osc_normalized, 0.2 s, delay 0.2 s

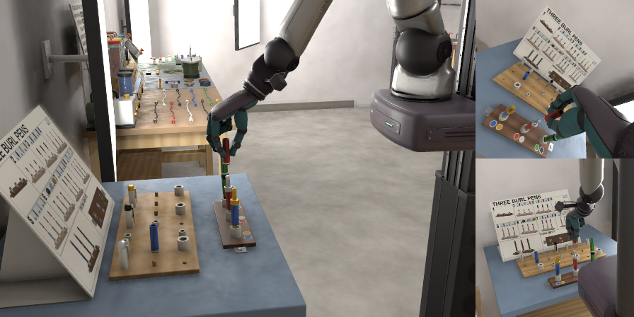R 502 45 179, 5 -2 -100, 100 8 5, 6, tips 16 36 124, 24 56 125, 6 57 125, -10 42 56, -22 42 51. Base. Camera 542 1093 514, -6 -95 -32, -100 7 -1

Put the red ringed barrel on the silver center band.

[0.000, 0.000, 0.000, 0.000, 0.000, 0.000, 1.00, 0.000, 0.000, 0.000, 0.000, 0.000, 0.000, 0.000, 0.000, 0.000, 0.000, 0.000, 0.000, 0.000, 0.000, 0.000, 0.000, 0.000, 0.000]
